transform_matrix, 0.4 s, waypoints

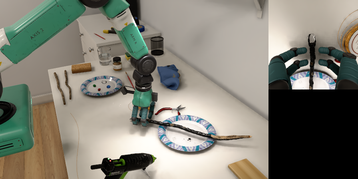R 543 64 15, -3 2 -100, 65 76 0, 27, tips 18 -22 130, 18 21 130, -18 21 130, -18 -21 130. Camera 252 -723 627, 27 83 -49, 94 -34 -6
matrix: -0.760 0.649 -0.028 0.543 0.649 0.761 0.023 0.064 0.036 -0.001 -0.999 0.015; gripper: 0.027; thumb: 0.018 -0.022 0.130; index: 0.018 0.021 0.130; middle: -0.018 0.021 0.130; ring: -0.018 -0.021 0.130

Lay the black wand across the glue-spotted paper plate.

matrix: -0.759 0.651 -0.030 0.542 0.650 0.759 0.028 0.064 0.041 0.002 -0.999 0.018; gripper: 0.035; thumb: 0.018 -0.026 0.130; index: 0.018 0.027 0.130; middle: -0.018 0.027 0.130; ring: -0.018 -0.026 0.130
